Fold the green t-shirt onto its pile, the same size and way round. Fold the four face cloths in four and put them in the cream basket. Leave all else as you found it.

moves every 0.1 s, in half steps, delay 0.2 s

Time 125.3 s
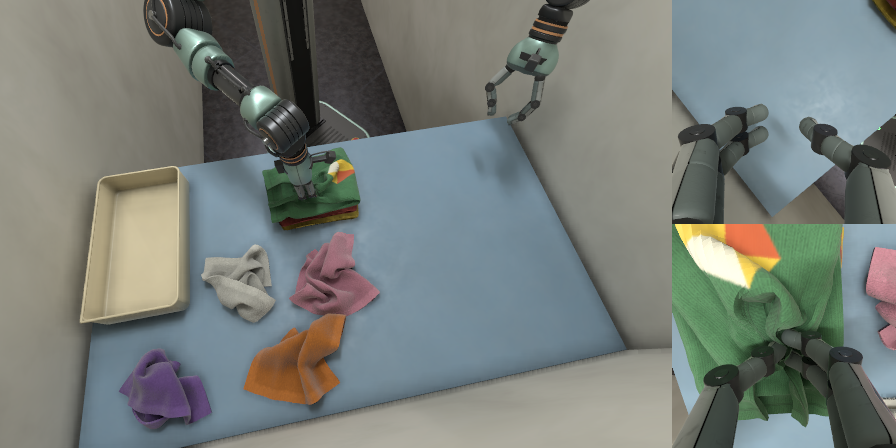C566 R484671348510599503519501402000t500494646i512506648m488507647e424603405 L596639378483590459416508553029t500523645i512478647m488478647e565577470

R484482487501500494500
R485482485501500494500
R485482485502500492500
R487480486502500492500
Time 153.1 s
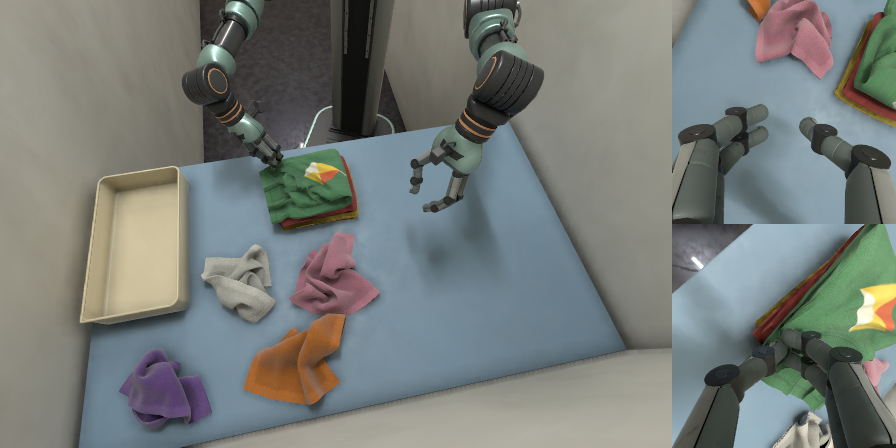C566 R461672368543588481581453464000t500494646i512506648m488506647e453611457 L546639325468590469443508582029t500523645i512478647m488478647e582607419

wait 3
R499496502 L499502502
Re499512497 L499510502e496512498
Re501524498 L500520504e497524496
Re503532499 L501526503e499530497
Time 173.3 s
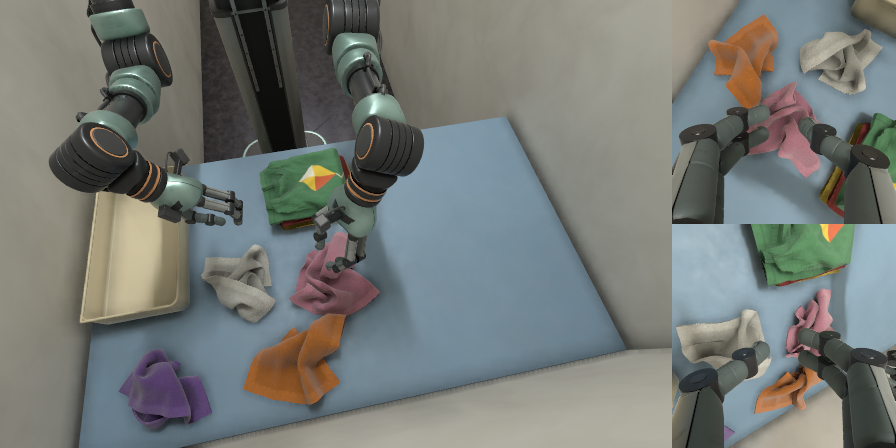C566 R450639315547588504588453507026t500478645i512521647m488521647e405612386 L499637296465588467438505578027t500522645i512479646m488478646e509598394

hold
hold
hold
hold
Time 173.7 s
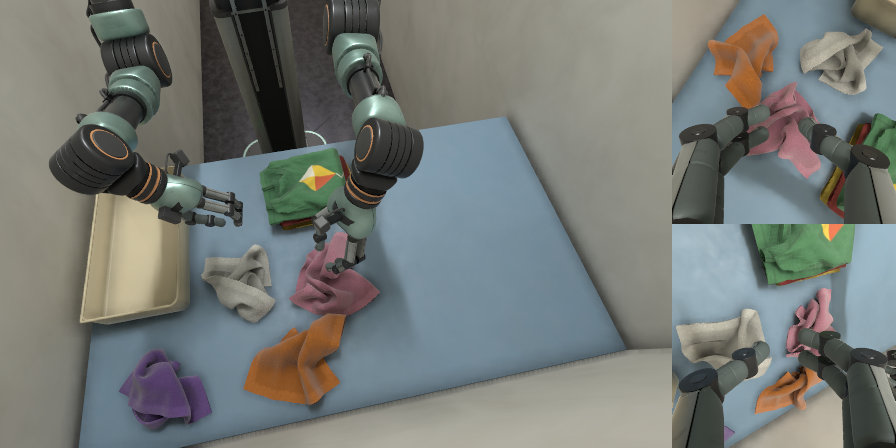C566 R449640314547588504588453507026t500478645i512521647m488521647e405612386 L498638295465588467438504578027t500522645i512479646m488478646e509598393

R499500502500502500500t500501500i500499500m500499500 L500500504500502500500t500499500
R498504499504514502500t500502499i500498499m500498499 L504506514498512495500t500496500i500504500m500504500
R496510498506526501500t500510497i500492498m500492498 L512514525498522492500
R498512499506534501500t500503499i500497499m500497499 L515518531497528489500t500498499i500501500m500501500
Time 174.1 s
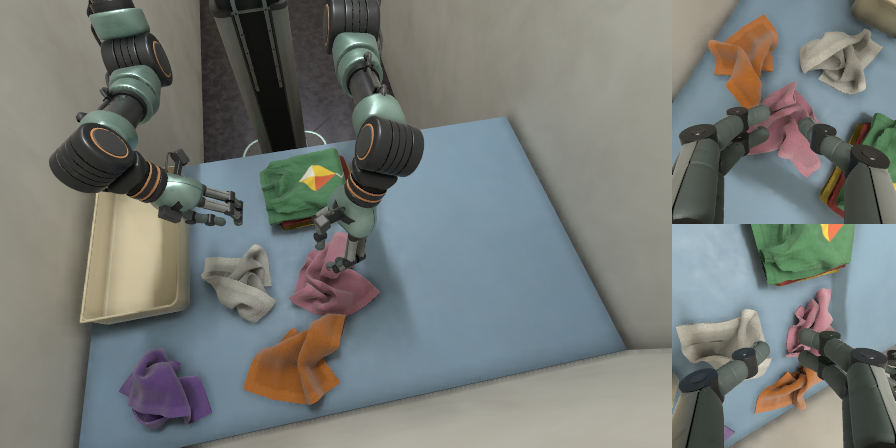C566 R449639314547588504588453507026t500478645i512521647m488521647e405612386 L498638296465588467438504578027t500522645i512479646m488478646e509598393

R496512498508534502500t500510497i500492498m500492498 L513520530497528489500t500490496i500507498m500507498
R497510496508534502500t500500501i500499500m500499500 L511520529499528490500t500497499i500502500m500501500
R497514496508534502500t500507498i500494498m500494498 L512520527499528490500t500492498i500506499m500506499
R498514495507534504500t500495503i500504502m500504502 L511520526498528487500t500505502i500498501m500497501
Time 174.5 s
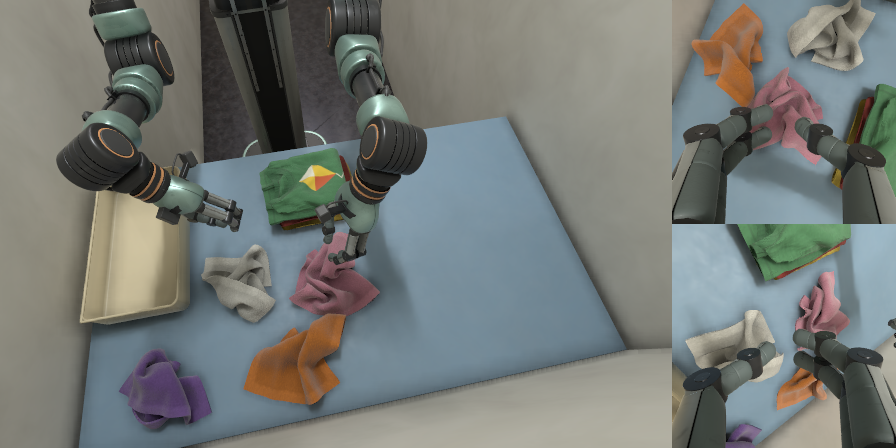C566 R449642313546589498588454485015t500484644i512516645m488516645e405613388 L501642301466589472454510588019t500518644i512482646m488482646e509601396

R498514495507534504500t500495502 L512520527498528487500m500498501
R497512496505534503500 L511522526497528489500
R497512496506534501500 L512520525499528490500m500499501
R500512496508534502500 L510520524499528490500
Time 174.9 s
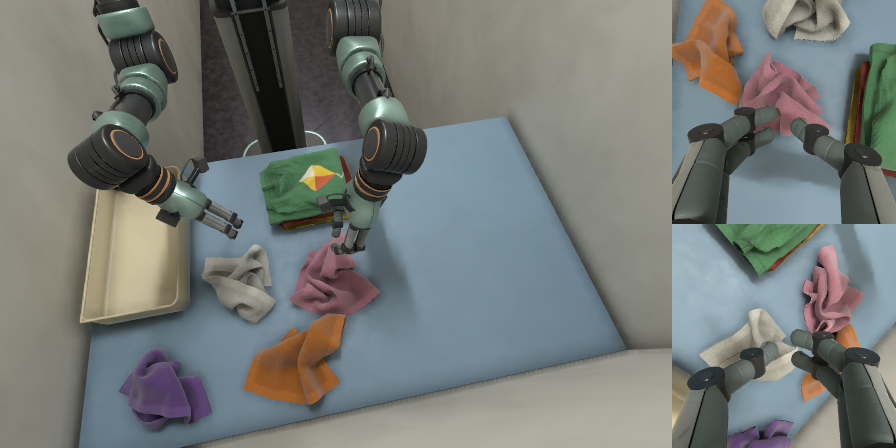C566 R448646311543590492582458461014t500484645i512515646m488516646e406614391 L504647306468592477474514596015t500516644i512484646m488483646e510603398

R498514495508534502500 L509522521497528489500
R498514495508534502500 L509524521497528489500
R498514495508534502500 L507522520498528487500
R500514496505534503500 L507522520498528487500
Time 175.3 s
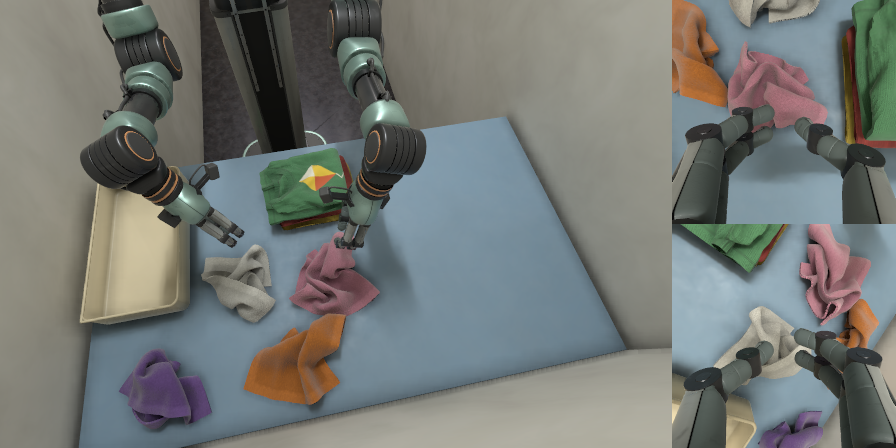C566 R448649310539591487570462439019t500482645i512517647m488518647e407615393 L506652311471594482496517598019t500519645i512483646m488482647e510604400

R500514496505534503500 L506522519497528489500
R500514496508532502500 L507522520499528490500
R499514493508530502500 L507522517499526490500
R499514493505530503500 L507524515499524490500
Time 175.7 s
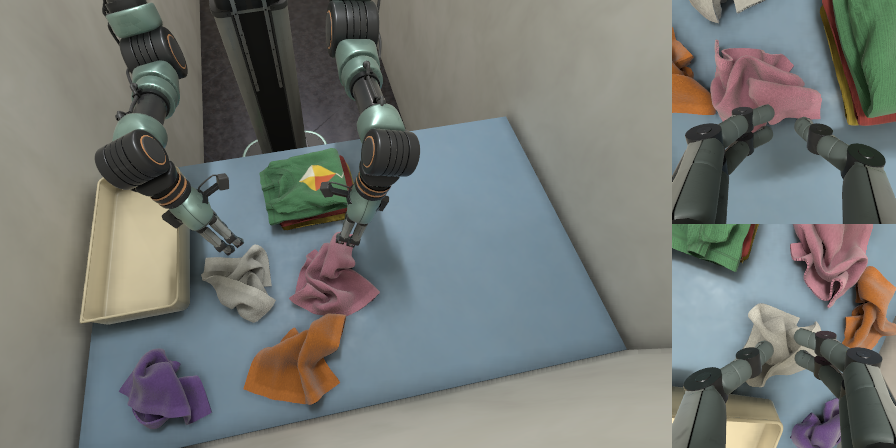C566 R448652308533593483553466422019t500482645i512518647m488518647e410615394 L508657315475596486517518597019t500519645i512483646m488482647e509606402

R499514493505530503500 L507526517499526490500
R501514494506530501500 L507524517499524490500
R502514492506530501500 L505524516497526489500
R502514492506530501500 L506524515496526491500
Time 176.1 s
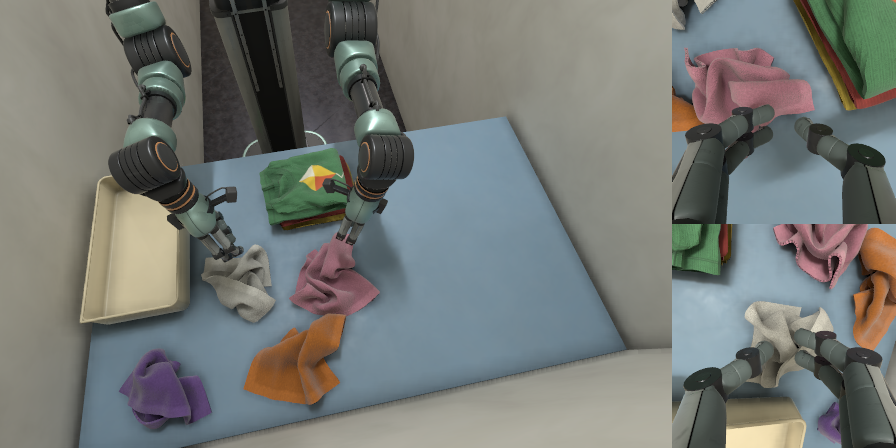C566 R448656306528594481535472411019t500482645i512518647m488518647e412614394 L510662318480597489537517591019t500519645i512483646m488482647e509607404

R500514491505530503500 L505524512498524492500
R500514491507530504500 L507526513499524490500
R502516492508530502500 L504526514497526489500
R502514492506530501500 L502526513497524489500
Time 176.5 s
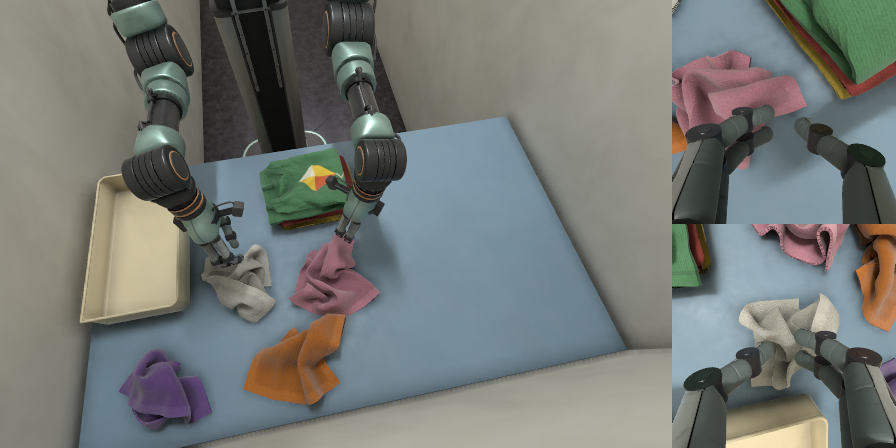C566 R448659304522595480514476404019t500482645i512518647m488518647e414613392 L511668321485598491554516583019t500519645i512483646m488482647e508609405

R501514494505528503500 L501524510499522490500
R500508496504518502500 L501516507498514495500
hold
hold
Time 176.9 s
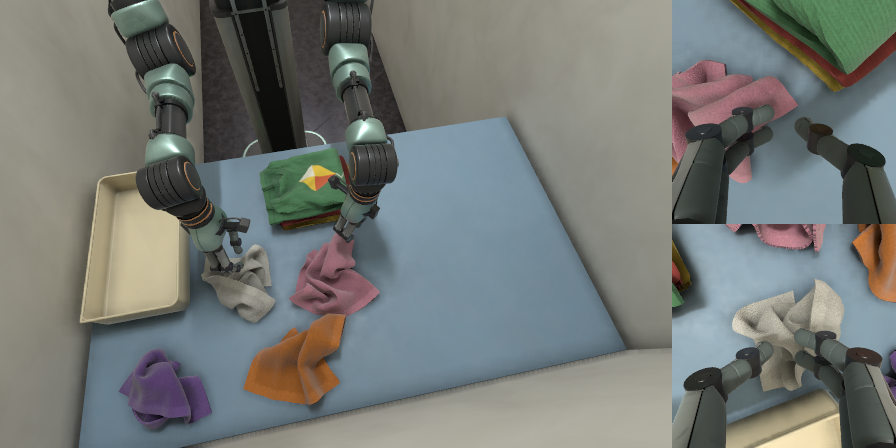C566 R448663302516597481493482402019t500482645i512518647m488518647e416611390 L512674323491599492569512571019t500519645i512483646m488482647e506610407

L501496503500500500500
L501498503
L499508502496502503500
L499516502494502506500
L500522504493502508500
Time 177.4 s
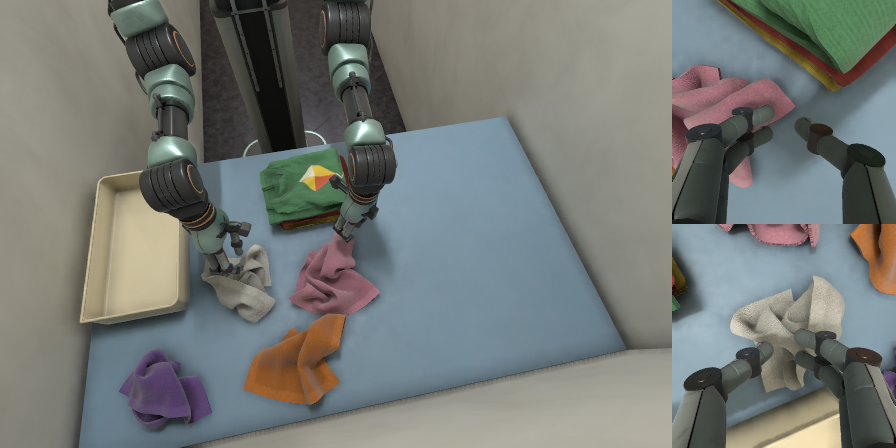C566 R448664302515597481490482402019t500482645i512518647m488518647e416611389 L512675324491599491571512569019t500519645i512483646m488482647e506610407

L500522504491502509500
L499522506491502509500
L498522504492502510500
L498522504493502508500
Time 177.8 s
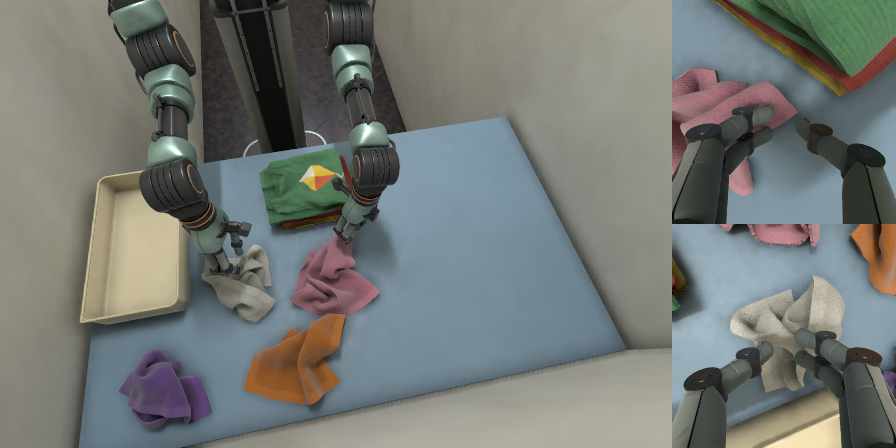C566 R448664302515597481490482402019t500482645i512518647m488518647e416611389 L512680324486598487571519567019t500519645i512483646m488482647e508611410

L499520502492502507500
L500514504
hold
hold
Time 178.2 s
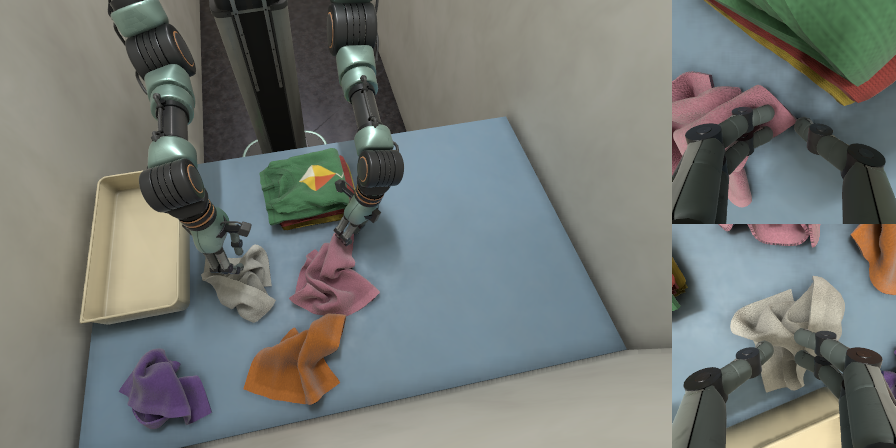C566 R448664302515597481490482402019t500482645i512518647m488518647e416611389 L511685324480596482571527565019t500519645i512483646m488482647e510613412

hold
Lt500501501
L497500501t500497501i500504501m500506500
L496500500
L494500499t500496500i500505500
R499498502 L495500497t500495500i500506499m500506499
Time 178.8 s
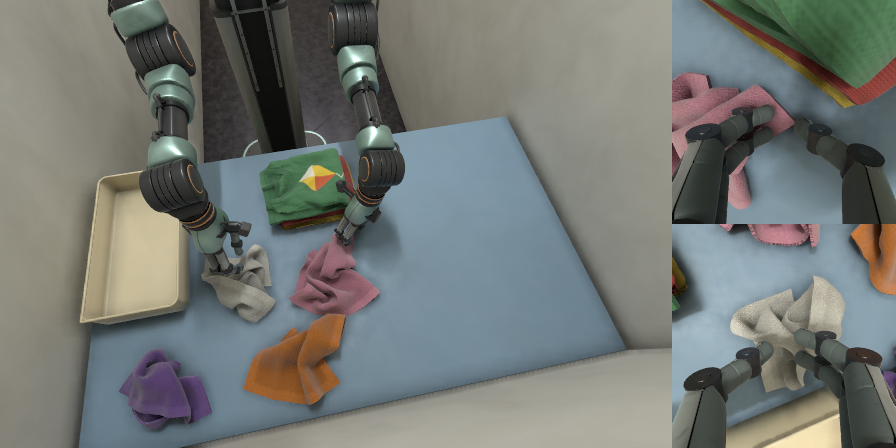C566 R448664302515597481490482402019t500482645i512518647m488518647e416611389 L512685324480596481571528565018t500518645i512483646m488483647e510613412

L495500497t500495500i500506499m500506499
L496500498i500506500m500505500
Lt500496500i500505500m500504500
L497498501t500496500i500505500m500504500
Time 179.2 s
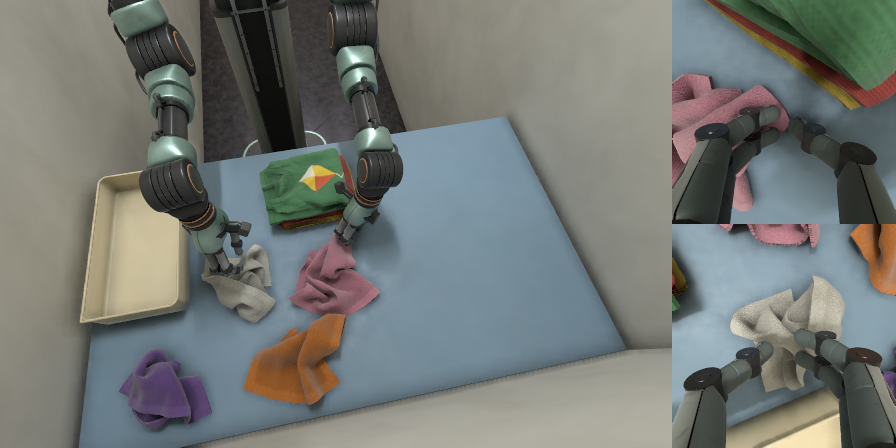C566 R448664302515597481490482402019t500482645i512518647m488518647e416611389 L511686323480596481571528565005t500512645i512490646m488490646e510612411

Lt500496500i500505500m500505500
Lt500496500i500505500m500505500
Lt500496500i500505500m500505500
Lt500495500
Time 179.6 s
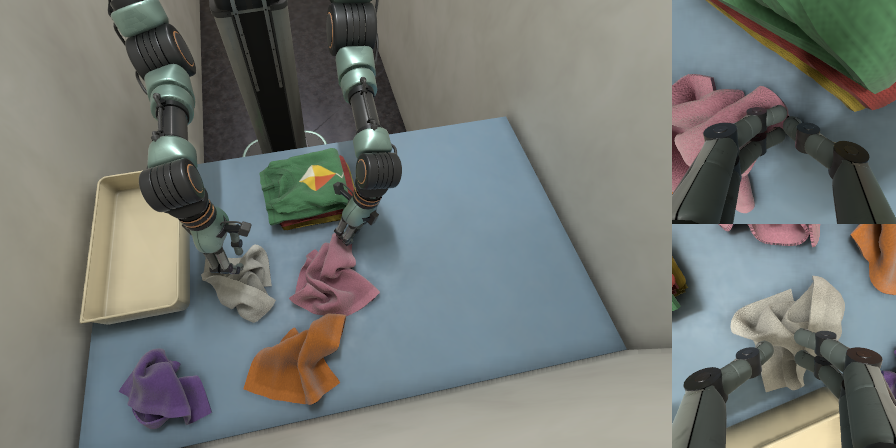C566 R448664302515597481490482402019t500482645i512518647m488518647e416611389 L510686323480596481571528565000t500507645i512495647m488495647e510612411

Lt500499499i500502499m500502499
Lt500488494i500511495m500510495
Lt500477486i500520489m500519490
Lt500471481i500525486m500524486
hold
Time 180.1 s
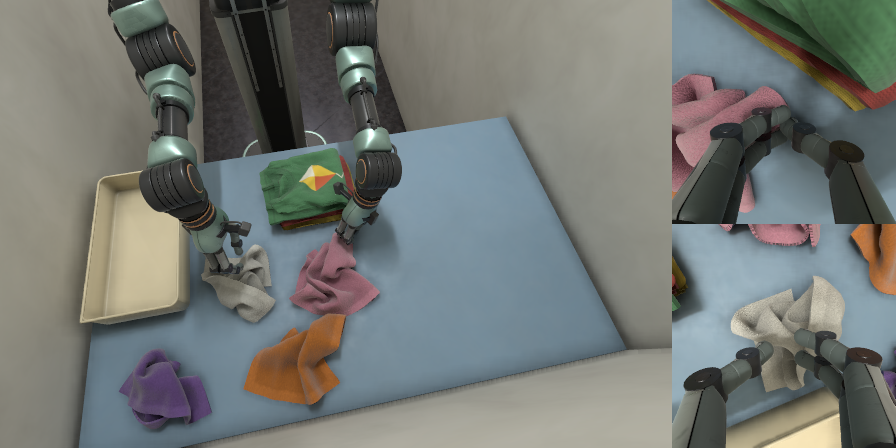C566 R448664302515597481490482402019t500482645i512518647m488518647e416611389 L510686323480596481571528565000t500504645i512499647m488499646e510612411

hold
Li500520487
L503494504t500478484
L511484506
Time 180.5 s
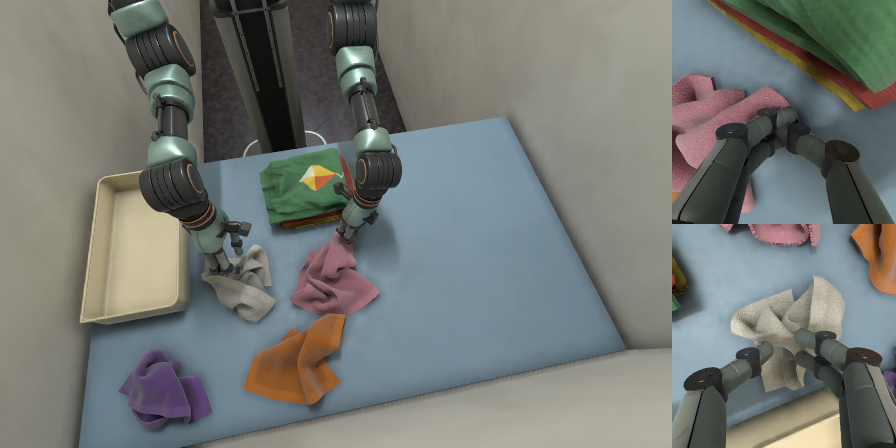C566 R448664302515597481490482402019t500482645i512518647m488518647e416611389 L510686323480596481571528565000t500499643i512503645m488503645e510612411

L519474508
L522470510
L521470512
L522470510
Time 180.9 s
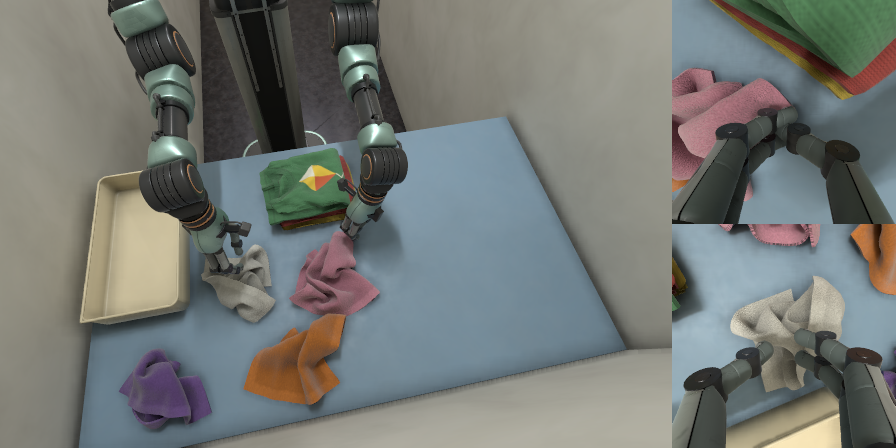C566 R448664302515597481490482402019t500482645i512518647m488518647e416611389 L513682324480596481571528565000t500499643i512504645m488503645e511613412

L519472508t500506503i500492502m500493502
L511484506
L503494504
Lt500506502i500495502m500496501
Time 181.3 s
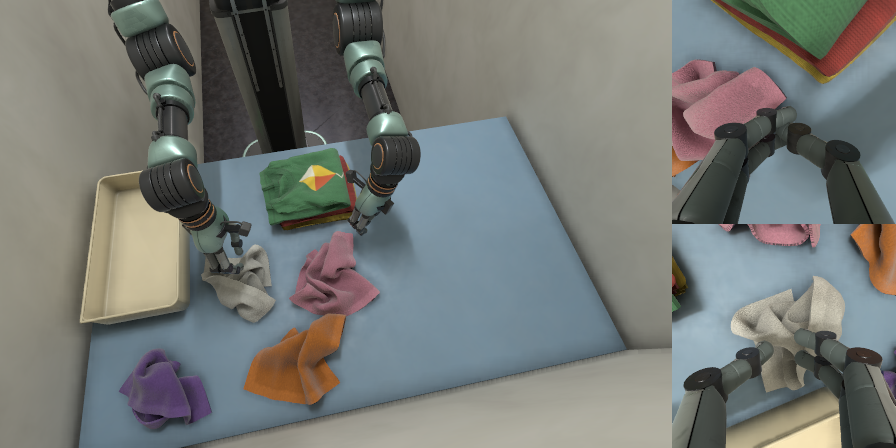C566 R448664302515597481490482402019t500482645i512518647m488518647e416611389 L517677325480596481571528565000t500500644i512501645m488500646e513614415

hold
Lt500506501i500496501
Li500495501
hold
Lt500504501i500496501m500497501
hold
Lt500505501
L494498499503500499500t500508502i500492503m500494502
L488498498506500494500t500516502i500485503m500486502
L483498498508500490500t500522503i500477504m500479503
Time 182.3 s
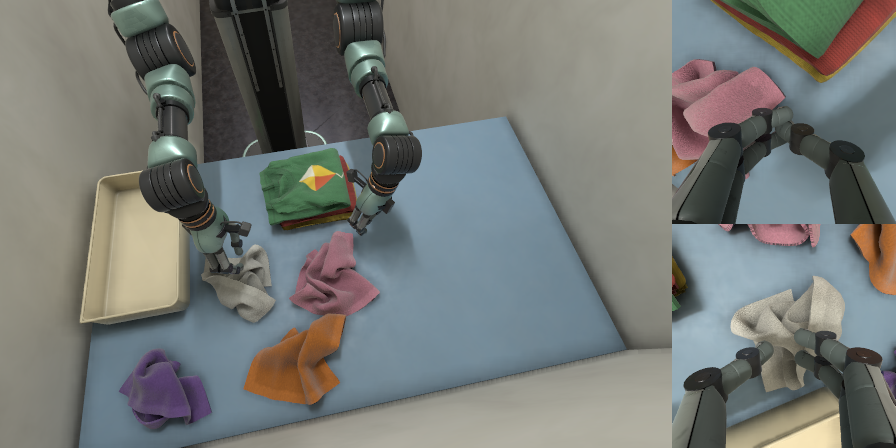C566 R448664302515597481490482402019t500482645i512518647m488518647e416611389 L517677325480596481571528565000t500501642i512500644m488499645e513614415

L481500497508500489500t500523503i500477503m500478502
L483502498510500490500t500512501i500487501m500487501
L485502499509500491500m500495500
L488502498508500490500t500500501i500499500
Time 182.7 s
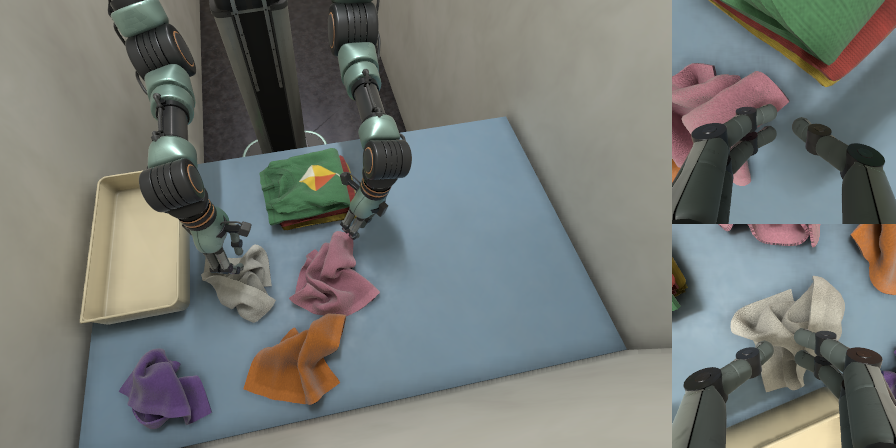C566 R448664302515597481490482402019t500482645i512518647m488518647e416611389 L515677325485598486572521566020t500520644i512482648m488482648e510612411

L488504498508500489500i500501499m500501499
L490504497508500489500
L491504500509500491500t500499500i500502499m500501499
L493506501506500494500t500499500m500501500
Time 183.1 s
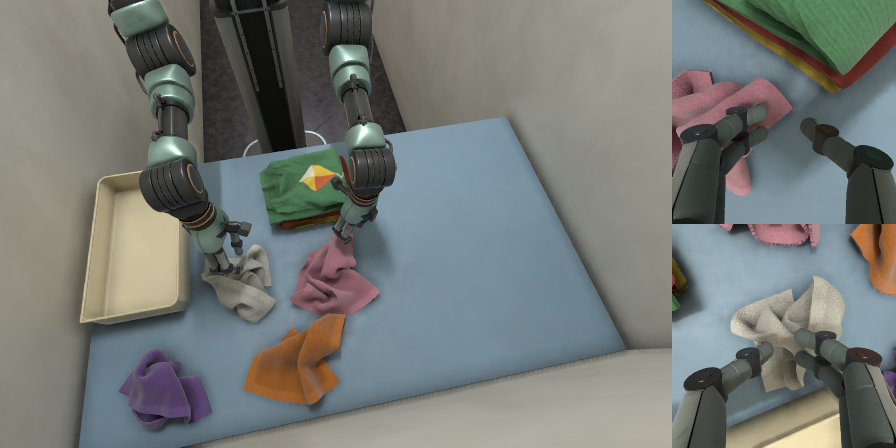C566 R448664302515597481490482402019t500482645i512518647m488518647e416611389 L512678324492599493573511567029t500524645i512477648m488478648e506610407

L493510501t500499500
L495516502t500499500
L495520502500500500500t500498501i500501500m500501500
L497524501
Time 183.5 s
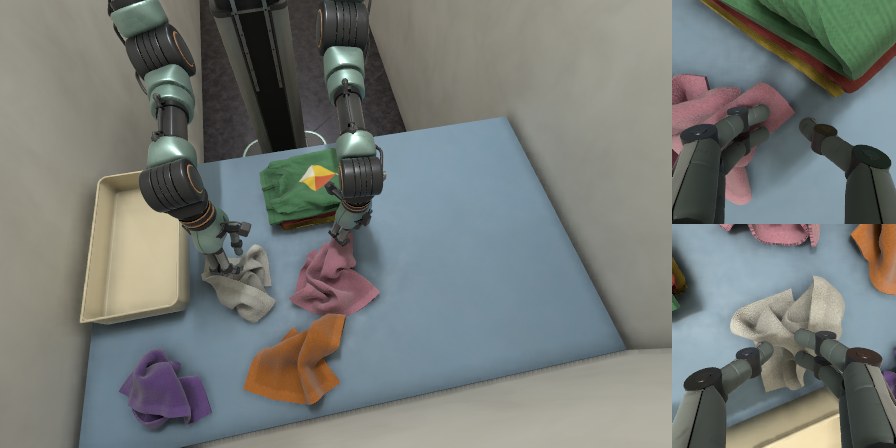C566 R448664302515597481490482402019t500482645i512518647m488518647e416611389 L511680324497600497574504567027t500523645i512479647m488479647e505607404

L497524501t500499500
L499518502
hold
L500504504
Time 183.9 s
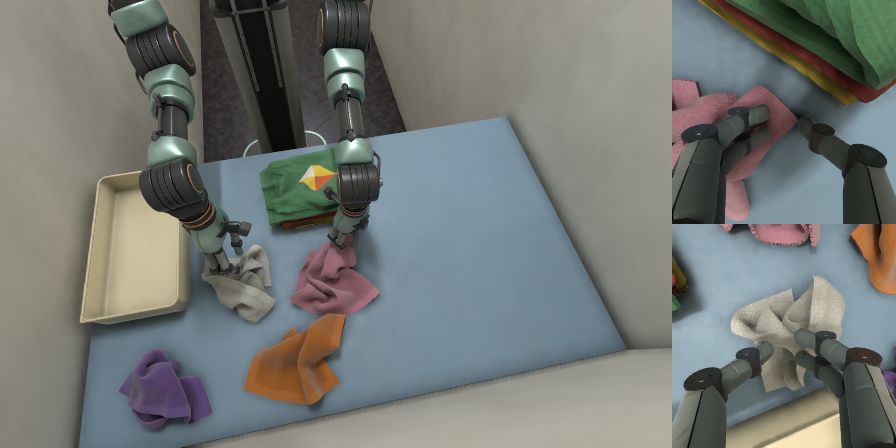C566 R448664302515597481490482402019t500482645i512518647m488518647e416611389 L510685323497600497574504567025t500521646i512479647m488480647e505606402

hold
L500502504
Lt500499500i500501500m500501500
Lt500495500i500504500m500505500
hold
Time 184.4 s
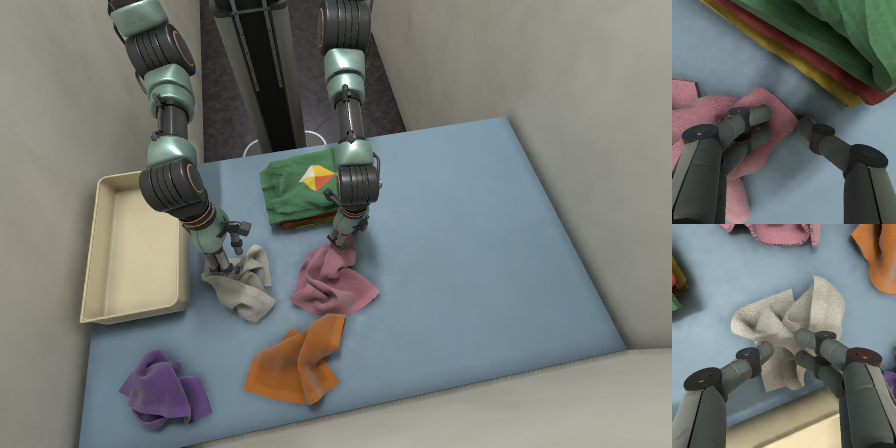C566 R448664302515597481490482402019t500482645i512518647m488518647e416611389 L510686323497600497574505567024t500521645i512480646m488480646e505605402

Lt500495500i500504500
Lt500495500i500504500m500505500
Lt500495500i500504500m500505500
Lt500495500i500504500
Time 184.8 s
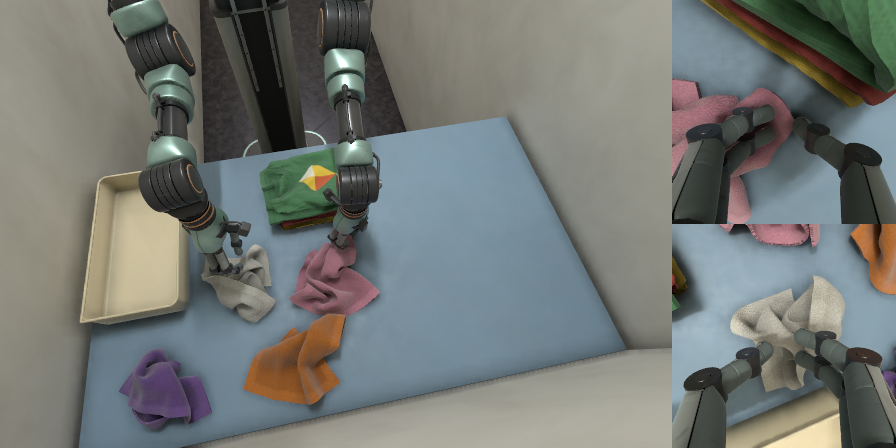C566 R448663302515597481490482402019t500482645i512518647m488518647e416611389 L510686323497600497574505567015t500516645i512484646m488484646e505605402

Lt500495500i500504500m500505500
Lt500495500i500504500m500505500
Lt500495500i500504500
Lt500495500i500504500m500505500
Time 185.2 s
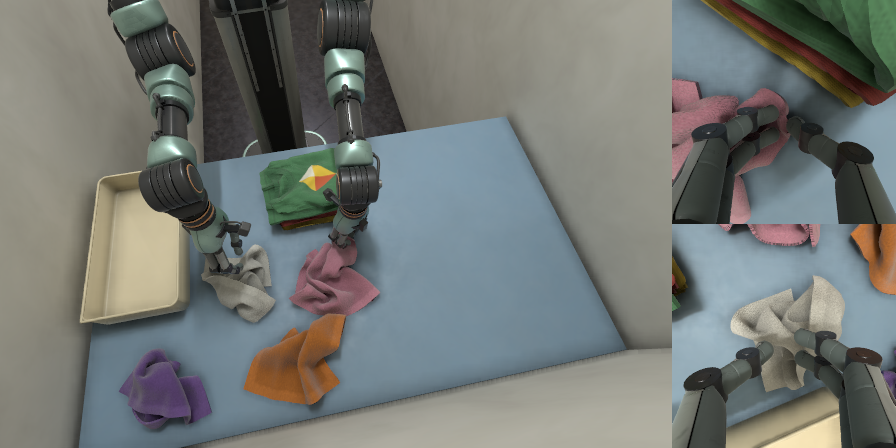C566 R448663302515597481490482402019t500482645i512518647m488518647e416611389 L510686323497600497574505567005t500510645i512488646m488489646e505605402

Lt500495500i500504500m500505500
Lt500495500i500504500m500505500
Lt500494500i500505500m500501500
Lt500498499i500506500
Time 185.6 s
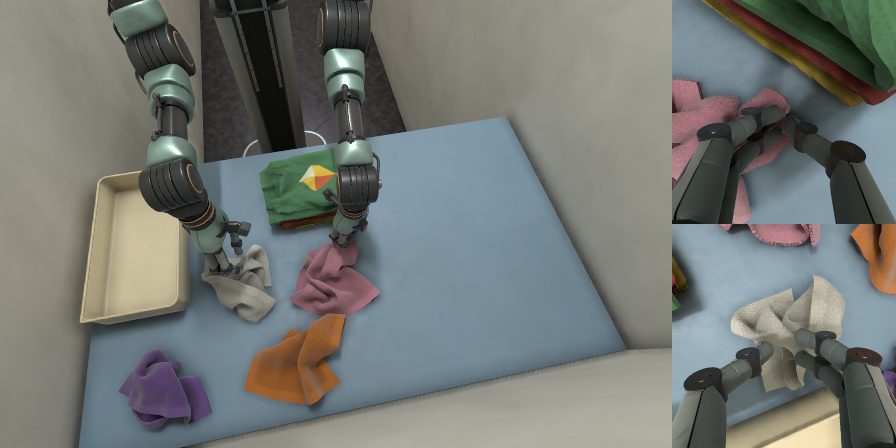C566 R448663302515597481490482402019t500482645i512518647m488518647e416611389 L509686323497600497574505567000t500506647i512490647m488492647e505605401

Li500507499
Lt500488494i500508496m500509496
Lt500477488i500516492m500517492
Lt500468479i500523487m500524487
Lt500469479i500524487m500525487
hold
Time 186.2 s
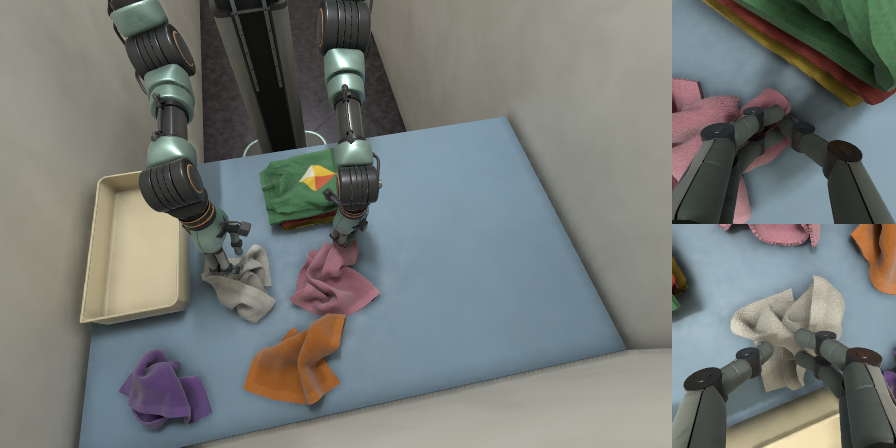C566 R448664302515597481490482402019t500482645i512518647m488518647e416611389 L510686323497600497574505567000t500504646i512492647m488493647e505605401

Lt500478484m500515491
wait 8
L510492508
L516480509
L520472509
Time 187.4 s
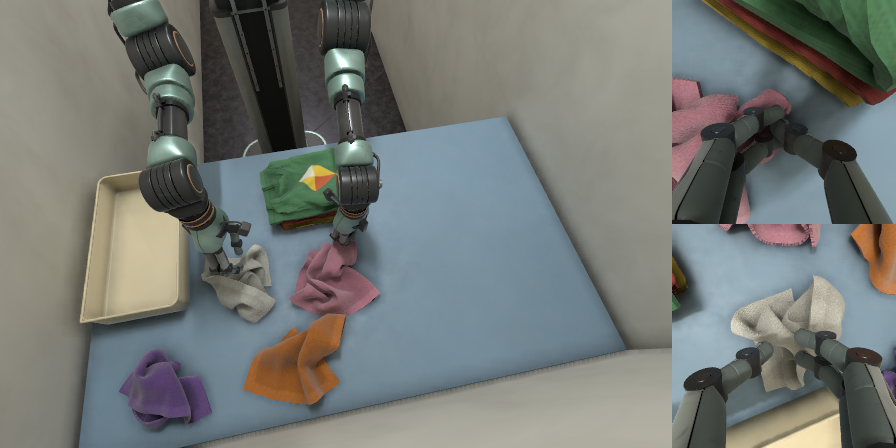C566 R448664302515597481490482402019t500482645i512518647m488518647e416611389 L510686323497600497574505567000t500496642i512492647m488502643e505605401

L519470508
L520470509
L517472507
L511482506
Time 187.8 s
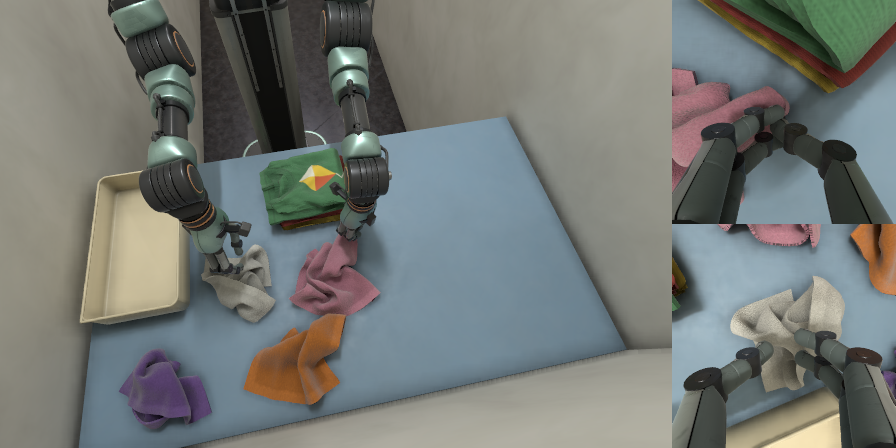C566 R448663302515597481490482402019t500482645i512518647m488518647e416611389 L514681324497600497574505567000t500496642i512492647m488502643e506608404

hold
hold
hold
B500504500
B500515500
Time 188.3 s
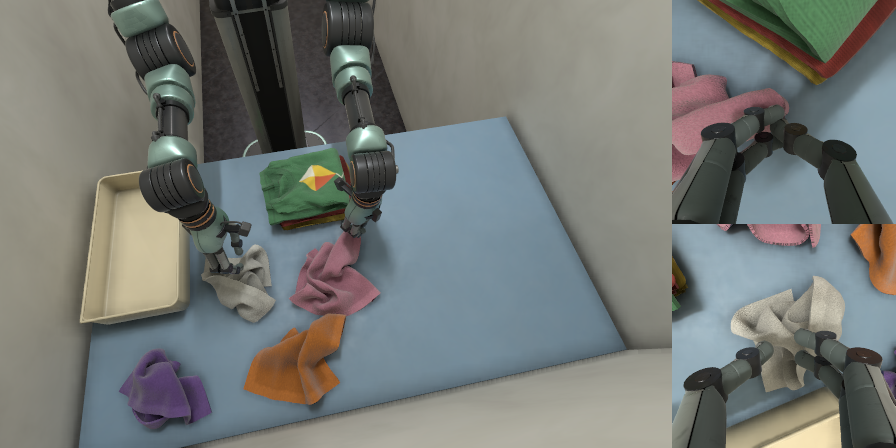C566 R448664302515597481490482402019t500482645i512518647m488518647e416611389 L516678325497600497574504567000t500496642i512492647m488502643e507608405

B500531500
B500545500
B500554500
B500557501
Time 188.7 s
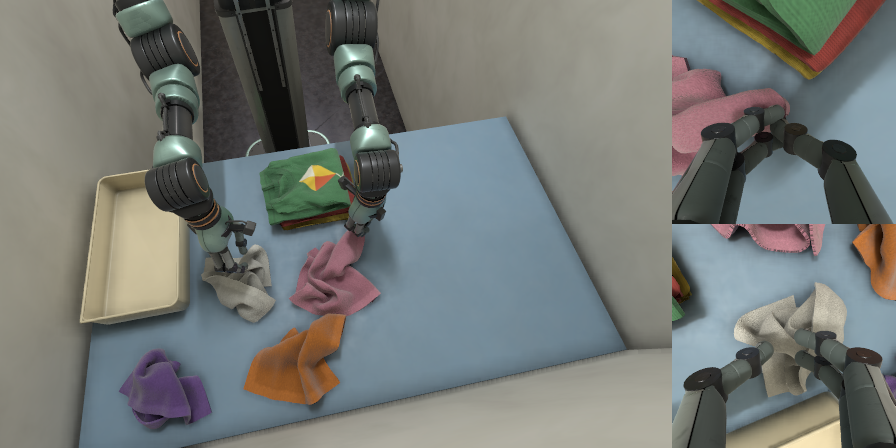C566 R452664303516597481490483402019t500482645i512518647m488518647e422611391 L520677326498600497574504567000t500496642i512492647m488502643e513608407

B500554501
B500545500
B500530500
B500514500
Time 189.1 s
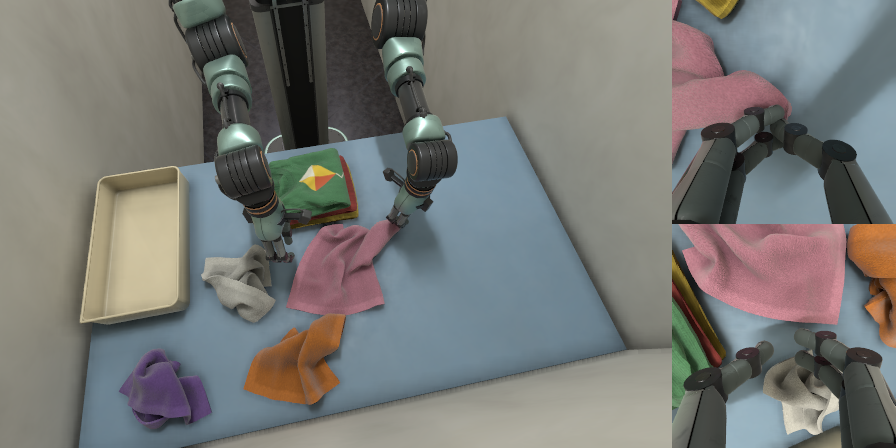C566 R478663308515597481491482402019t500482645i512518647m488518647e445611396 L545678332496600497574505568000t500496642i512492647m488502643e536608412

hold
hold
hold
hold
